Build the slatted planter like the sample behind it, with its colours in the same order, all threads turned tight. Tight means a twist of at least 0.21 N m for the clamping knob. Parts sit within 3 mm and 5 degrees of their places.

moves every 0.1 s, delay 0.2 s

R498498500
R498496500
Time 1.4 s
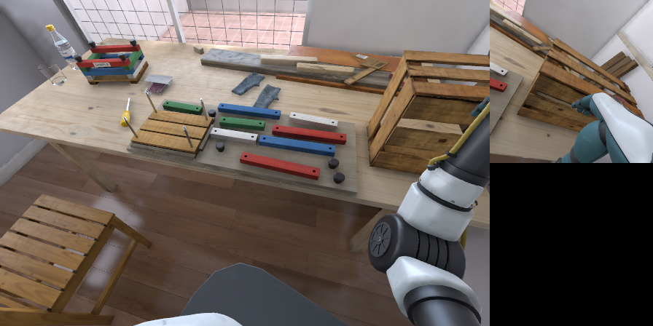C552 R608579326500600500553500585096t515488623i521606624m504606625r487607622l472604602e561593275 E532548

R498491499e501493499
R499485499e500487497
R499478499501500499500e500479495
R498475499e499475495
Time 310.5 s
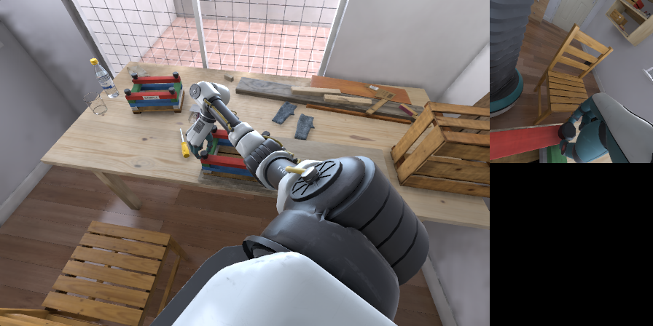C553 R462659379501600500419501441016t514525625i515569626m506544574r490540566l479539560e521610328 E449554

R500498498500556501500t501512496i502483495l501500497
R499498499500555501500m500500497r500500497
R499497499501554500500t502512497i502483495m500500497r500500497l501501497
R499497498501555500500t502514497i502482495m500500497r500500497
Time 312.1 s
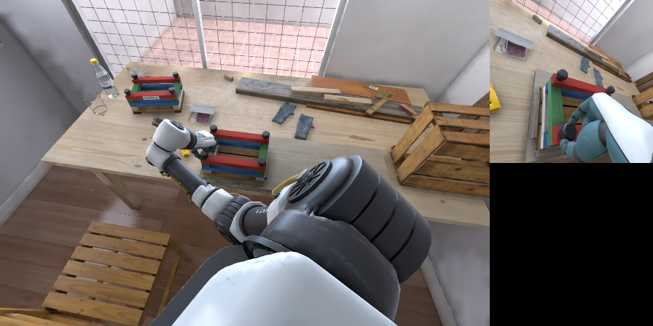C553 R462659379500600500578500563014t514526624i515567626m507545563r490542556l478541551e494621301 E449554

Rt502508498i501490498
Rt502506498i501492498
Rt502504499i500494499
Rt501503500i500495499r500500501
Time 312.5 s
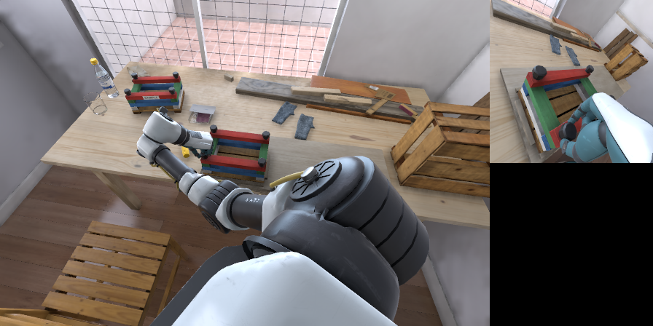C553 R462659379500600500591500542014t515526624i515567626m507545565r490542557l478541552e489617305 E449554

R500497499500498500500t500501500i500498500
R500498499500496500500t499500500i500501500r500500499
R500498499500492500500t500497500i501503500r500500499
R500498498500486501500t500495500i500505500
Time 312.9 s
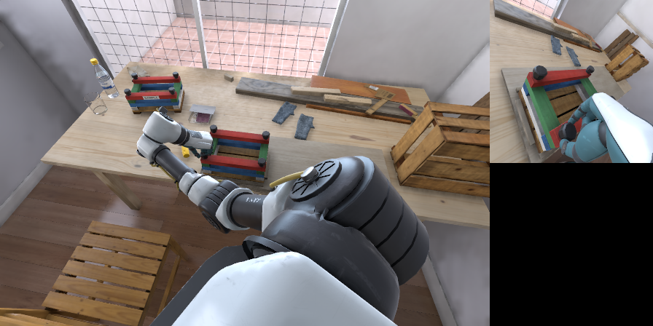C553 R462659379500600500590500544016t515525624i515568626m507545565r490542558l478541552e490617305 E449554

R500499498500472501500t500493500i500507500m500499504r500500502l500500502
R500499498500457500500t500495500m500499506r500497504l500500503
R501498498501448500500i500502499m500499507r500498506l501498505
R501498499501446500500l500499503
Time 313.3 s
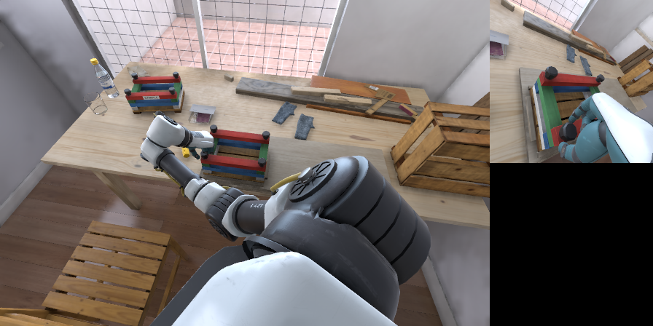C553 R462659379500600499569501573025t515519624i515575626m507544569r490541559l478541554e496623299 E449554

R501498499500445500500m500500503r500501503
R500498499500444500500r500500502l500500502
R500498499500445500500r500500502
R500499499500445500500
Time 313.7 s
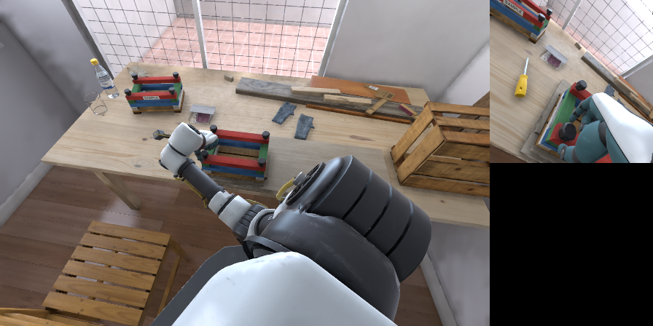C553 R462659379500600499501501600026t515518624i515575625m507543574r490540564l478540557e513629295 E449554

R500499499500445500500r500500501
R500499499500444501500l501499501
R500499499499445501500
R500498499499445500500
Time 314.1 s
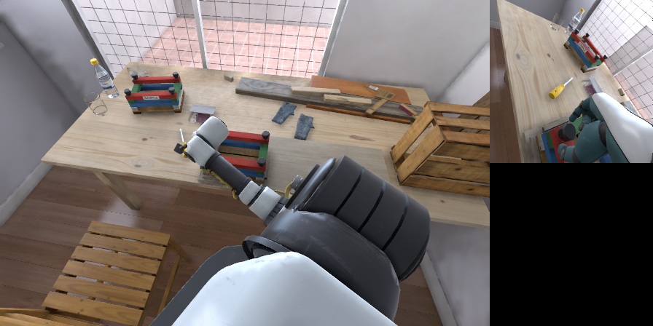C553 R462659379501600500432500574026t515518624i515575625m507543574r490540566l478540559e532626304 E449554

R500498500499445500500
R499498500499445500500
R500498500499445500500
R499498500499447501500
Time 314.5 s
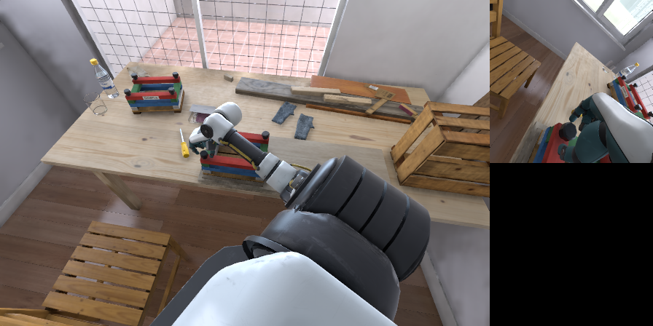C553 R462659379501600501400501508026t515518624i515575625m507543574r490540566l479539560e537618318 E449554

R499497499499463501500
hold
R501498498
hold
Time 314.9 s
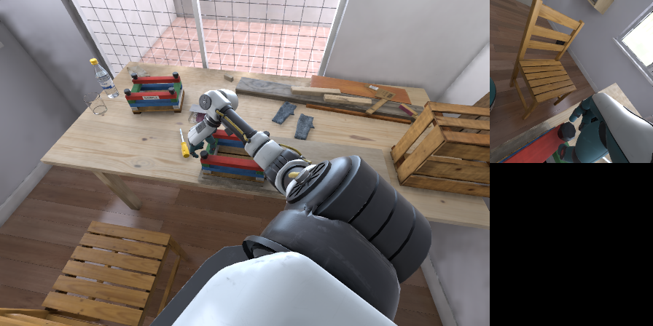C553 R462659379500600500409500458026t515518624i515575625m507543574r490540566l479539560e527613326 E449554

hold
hold
hold
R499499500
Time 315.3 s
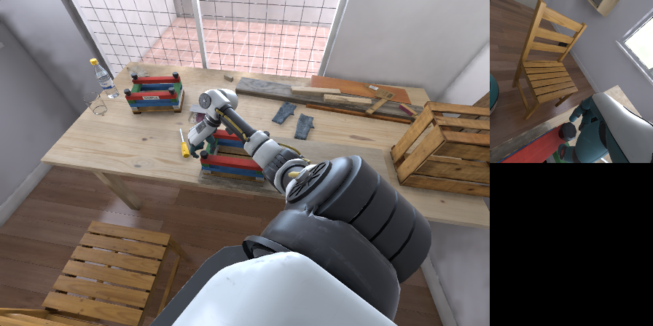C553 R462659379500600500409500458026t515518624i515575625m507543574r490540566l479539560e527612326 E449554

hold
hold
hold
R501498498500501500500t500505500i500496500
R501498498500502500500
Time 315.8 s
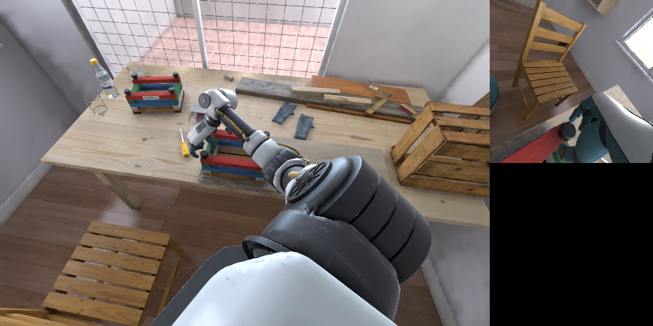C553 R462659379500600500409500459026t515518624i515575625m507543574r490540566l479539560e527612326 E449554

R501498498500504500500t500505500i500496500
R500498498500509500500t500504500i500496500
R500499498500525500500t500504500i500496500
R500499499500541500500t500504500i500496500
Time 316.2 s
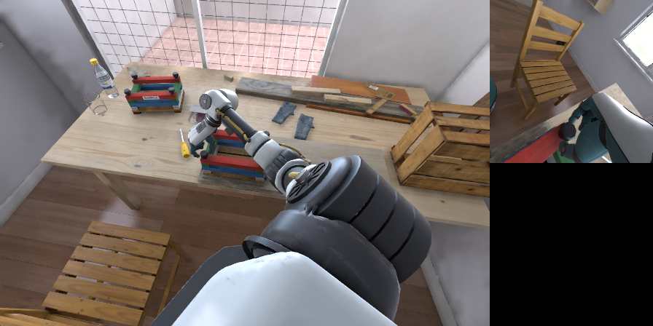C553 R462659379500600500407500464018t515524624i515570625m507543574r490540566l479539560e529613325 E449554

R501498498500551500500t500505500i500501500
R500498498501553500500t501509498i501491498r500500499l500500499
R499498497501551501500t504523492i504476492m500500497r500500497l500500498
R498498498501546501500t505535485i506464485l501500497
